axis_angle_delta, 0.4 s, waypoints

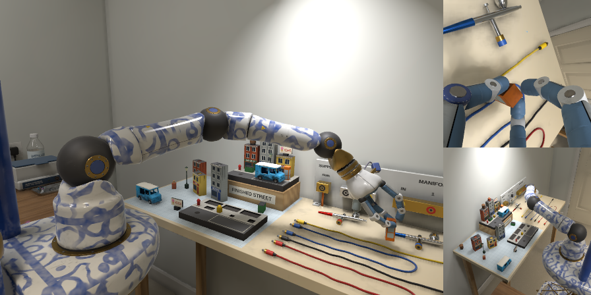R 598 -508 890, 14 -68 -72, -78 -52 34, 17, tips 0 -19 147, 12 7 145, -15 10 147. Base. Camera -205 -575 1206, 77 61 -19, 62 -78 1

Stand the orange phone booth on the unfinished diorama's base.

position: -4.7 13.8 6.4; rotation: -0.34 -0.70 -0.62 5.3; gripper: 0.3; thumb: 0.0 0.3 -0.1; index: 0.1 0.0 0.0; middle: 0.2 -0.4 -0.2
base: 0.0 0.0 0.0
